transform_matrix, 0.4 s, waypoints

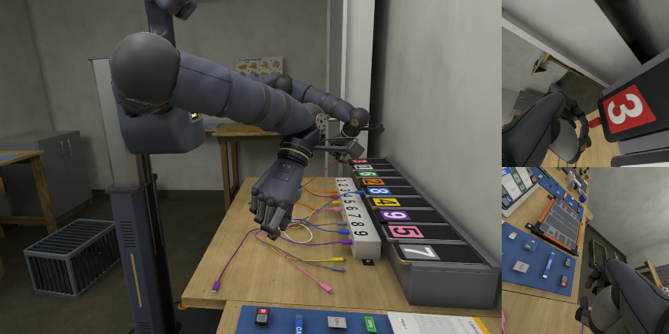R 383 -413 148, -18 6 -98, -36 -93 0, 6, tips 17 32 106, 18 62 108, 6 44 74, -10 40 66, -21 39 59. L 595 313 80, -23 -4 -97, 22 -98 -1, 0, tips 15 -40 108, 19 -52 109, 7 -45 63, -10 -43 56, -22 -41 51. Base. Camera 412 -941 432, -13 95 -28, 99 12 -5
right matrix: 0.917 -0.358 -0.177 0.383 -0.352 -0.934 0.064 -0.413 -0.189 0.003 -0.982 0.148; gripper: 0.006; thumb: 0.017 0.032 0.106; index: 0.018 0.062 0.108; middle: 0.006 0.044 0.074; ring: -0.010 0.040 0.066; little: -0.021 0.039 0.059
left matrix: 0.949 0.216 -0.227 0.595 0.213 -0.976 -0.038 0.313 -0.230 -0.013 -0.973 0.080; gripper: 0.000; thumb: 0.015 -0.040 0.108; index: 0.019 -0.052 0.109; middle: 0.007 -0.045 0.063; ring: -0.010 -0.043 0.056; little: -0.022 -0.041 0.051
base: 0.000 0.000 0.000

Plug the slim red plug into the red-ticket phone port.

right matrix: 0.916 -0.358 -0.179 0.385 -0.352 -0.934 0.064 -0.413 -0.191 0.004 -0.982 0.148; gripper: 0.007; thumb: 0.017 0.031 0.106; middle: 0.006 0.043 0.074; ring: -0.010 0.040 0.065; little: -0.021 0.040 0.059
left matrix: 0.951 0.215 -0.223 0.600 0.212 -0.977 -0.036 0.312 -0.225 -0.012 -0.974 0.080; thumb: 0.022 -0.067 0.085; index: 0.026 -0.026 0.085
